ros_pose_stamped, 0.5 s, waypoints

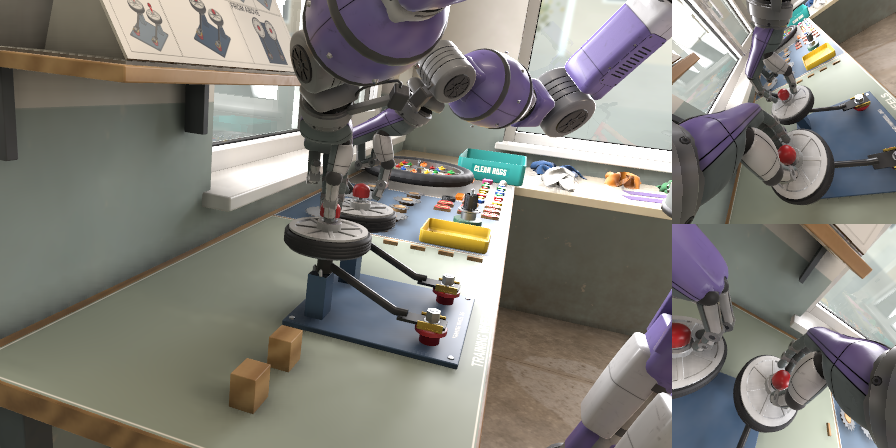R 456 -75 170, 1 -1 -100, 99 -17 1, 37, tips 15 20 124, 24 72 126, 7 72 126, -10 42 59. L 456 75 169, 0 1 -100, -29 96 1, 37, tips 16 -21 124, 24 -73 125, 6 -72 125, -10 -41 60. Base. Camera 231 756 349, 29 -92 -27, -94 -33 10
right_pose: {position: {x: 0.4562, y: -0.0755, z: 0.1696}, orientation: {x: 0.764, y: 0.645, z: -0.001, w: 0.005}}
right_gripper: {position: 0.0372}
right_thumb: {thumb_x: 0.0148, thumb_y: 0.0199, thumb_z: 0.1245}
right_index: {index_x: 0.0236, index_y: 0.0721, index_z: 0.1257}
right_middle: {middle_x: 0.0068, middle_y: 0.0721, middle_z: 0.1256}
right_ring: {ring_x: -0.0099, ring_y: 0.0422, ring_z: 0.0594}
left_pose: {position: {x: 0.4565, y: 0.0747, z: 0.1688}, orientation: {x: -0.147, y: 0.989, z: 0.003, w: 0.000}}
left_gripper: {position: 0.0367}
left_thumb: {thumb_x: 0.0156, thumb_y: -0.0208, thumb_z: 0.1243}
left_index: {index_x: 0.0241, index_y: -0.0734, index_z: 0.1250}
left_middle: {middle_x: 0.0062, middle_y: -0.0716, middle_z: 0.1251}
left_ring: {ring_x: -0.0098, ring_y: -0.0411, ring_z: 0.0604}
base: {forward: 0.0000, left: 0.0000, turn_left: 0.000}

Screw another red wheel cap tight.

right_pose: {position: {x: 0.4560, y: -0.0757, z: 0.1695}, orientation: {x: 0.511, y: 0.860, z: -0.001, w: 0.001}}
right_gripper: {position: 0.0386}
right_thumb: {thumb_x: 0.0148, thumb_y: 0.0200, thumb_z: 0.1245}
right_index: {index_x: 0.0236, index_y: 0.0729, index_z: 0.1256}
right_middle: {middle_x: 0.0068, middle_y: 0.0729, middle_z: 0.1255}
right_ring: {ring_x: -0.0099, ring_y: 0.0409, ring_z: 0.0653}
left_pose: {position: {x: 0.4555, y: 0.0740, z: 0.1682}, orientation: {x: -0.460, y: 0.888, z: 0.004, w: -0.002}}
left_gripper: {position: 0.0385}
left_thumb: {thumb_x: 0.0156, thumb_y: -0.0195, thumb_z: 0.1244}
left_index: {index_x: 0.0237, index_y: -0.0730, index_z: 0.1249}
left_middle: {middle_x: 0.0061, middle_y: -0.0723, middle_z: 0.1251}
left_ring: {ring_x: -0.0098, ring_y: -0.0402, ring_z: 0.0660}
base: {forward: 0.0001, left: 0.0000, turn_left: 0.000}
